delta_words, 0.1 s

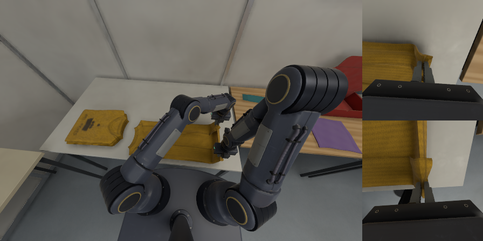R 229 702 227, 1 100 0, 100 -1 -8, 8. L 245 704 447, 0 100 0, 100 0 -8, 4. Base. Head 6 56. Camera 795, 0 83 56, 100 0 0

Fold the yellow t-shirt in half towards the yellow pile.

R left 4 up 2 tipaway 0 close 3 L left 4 up 2 away 1 tipaway 0 close 4 B500500500
